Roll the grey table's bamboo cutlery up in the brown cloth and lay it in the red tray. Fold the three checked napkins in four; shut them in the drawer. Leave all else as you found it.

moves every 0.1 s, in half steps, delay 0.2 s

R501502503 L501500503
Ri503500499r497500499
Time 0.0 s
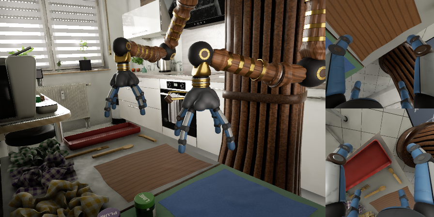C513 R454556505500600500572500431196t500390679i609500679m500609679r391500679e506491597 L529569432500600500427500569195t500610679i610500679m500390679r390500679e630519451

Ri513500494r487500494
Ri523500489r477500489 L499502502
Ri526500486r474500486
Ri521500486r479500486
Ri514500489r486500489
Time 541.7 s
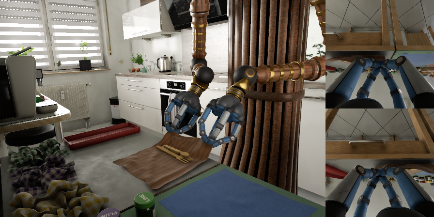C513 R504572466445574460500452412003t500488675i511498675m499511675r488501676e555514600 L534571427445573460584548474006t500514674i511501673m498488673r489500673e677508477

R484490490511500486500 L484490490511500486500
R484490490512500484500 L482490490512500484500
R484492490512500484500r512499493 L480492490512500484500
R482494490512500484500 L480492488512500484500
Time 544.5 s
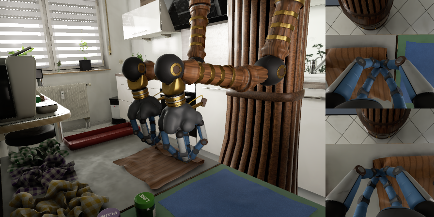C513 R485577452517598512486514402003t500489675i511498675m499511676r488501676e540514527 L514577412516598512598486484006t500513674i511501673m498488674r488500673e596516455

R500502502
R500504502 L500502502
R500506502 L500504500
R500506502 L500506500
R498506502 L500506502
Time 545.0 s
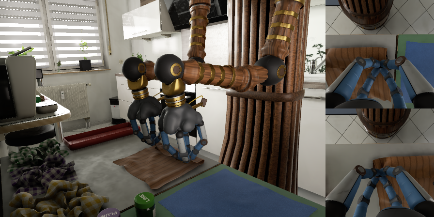C513 R485577452517598512486514402003t500489675i511498675m499511676r488501676e540514527 L514577412516598512598486484006t500513674i511501673m498488674r488500673e595516455

R498506502 L500506502
R500506502 L498504502
L500502500
R502502502
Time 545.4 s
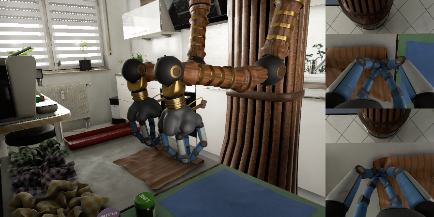C513 R485578451517598512486514402003t500489675i511498675m499511676r488501676e539514527 L514578412516598512598486484006t500513674i511501673m498488674r488500673e595516455

hold
hold
R500500502 L500500502i494499497
R498498502t500502499i495502497m501493496r508499495 L498498502t500500501i498499499m502503499r502500499
R498496502t500492502i506502502m501506501r495499500 L498496502t500508503i509499503m502492503r492500503
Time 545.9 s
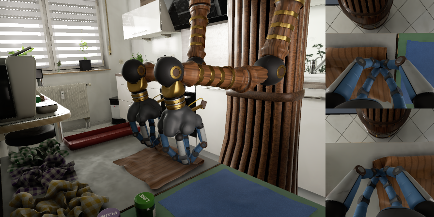C513 R485579451517598512486514402003t500489675i511498675m499511676r488501676e539514527 L514578412516598512598486484006t500513674i511501673m498488674r488500673e595516455

R498498500t500491504i509502504m501509503r493499502 L498496502t500510504i512499505m502489505r488500505
R498498500t500486503i515501504m501515503r486500503 L498498502t500515503i518499505m501483504r483500504
R498498502t500494502i509500503m501509503r492500503 L498498500t500506502i508499503m500492503r492500503
R498498502t500493500i509500501m500509501r491500501 L498496500t500507501i509500501m500492501r491500501
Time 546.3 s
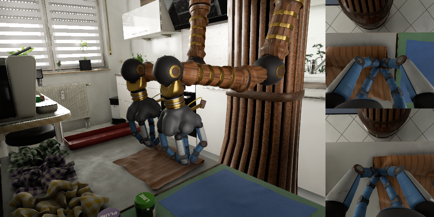C513 R484578451517598512486514402017t500481678i517500677m499517677r483500677e539513526 L513578411516598512598486484022t500522678i520501677m500480677r480500677e594515455

R498498502t500492500i509500500m500509500r491500500 L498496502t500505500i506500500m500494500r493500500
R500498502 Lt500505500r494500500
hold
hold
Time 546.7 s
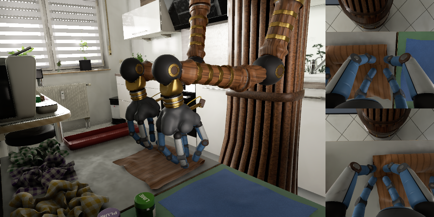C513 R483577450517598512486514402036t500472679i528500679m500528679r473500679e539513526 L512577411516598512598486484040t500530679i530500678m500470679r470500678e594515455

Rr499500500
hold
Lt500503500i503500500m500497500r497500500
R502494502 L500494502t500509500i509500500m500491500r492500500
R502486502 L500486500t500511500i512500500m500488500r489500500
R500476502 L500478500
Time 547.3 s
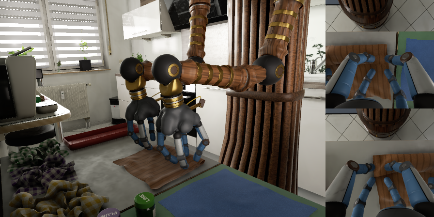C513 R483577450517598512486514402046t500467679i532500679m500532679r468500679e539513526 L512577411516598512598486484047t500533679i533500678m500467678r466500679e594515455

R499470504 L500472500
R500470502 L502470500
R500474500t500497500i503500500m500503500r497500500 L504470501498500502500
R498482500500498502500t500496500i504500500m500504500r496500500 L508470500494500507500
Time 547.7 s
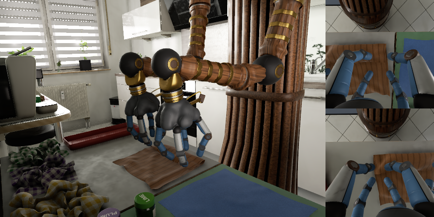C513 R483571450516598512486514402046t500467679i532500679m500532679r468500679e538513525 L512571410516598512598486484069t500544679i545500678m500455679r456500679e593515454

R498490500497498503500t500498500i503500500m500503500r497500500 L515472499492500510500
R498492500497500503500t500495500i506500500m500506500r494500500 L525474497491500512500
R498494498497500503500t500497500i503500500m500503500r497500500 L531476496491500512500
R497494495497500503500t500493500i507500500m500507500r493500500 L538476496489500512500
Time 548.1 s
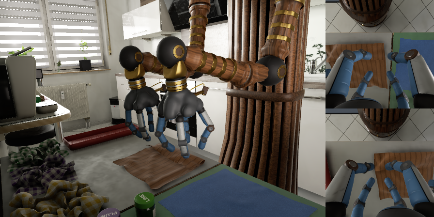C513 R483567449515598511486513402052t500464679i536500679m500536679r464500679e538513525 L514565409510599507598492485069t500544679i545500679m500455679r456500679e599517456

R495496495497500503500t500498500i502500500m500502500r498500500 L542478497489500512500
R495496493497500505500t500493500i507500500m500507500r493500500 L544480497489500512500
R497496493497500505500t500498500i503500500m500503500r497500500 L545484499489500512500
R497496493495500505500t500493500i508500500m500508500r492500500 L544488503491500512500
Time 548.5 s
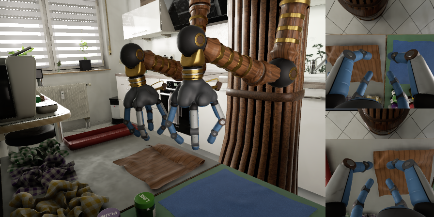C513 R482566448512599509486511402064t500458679i541500679m500541679r459500679e539513525 L523559408499600500599501485069t500544679i545500679m500455679r456500679e613519460

R495498493t500498500i503500500m500503500r497500500 L540490504491500514500
R495500493497500503500t500493500i507500500m500507500r493500500 L535494507489500514500
R497498493497500505500t500498500i502500500m500502500r498500500 L532500511489500514500
R498498491t500493500i507500500m500507500r493500500 L531502517489500514500
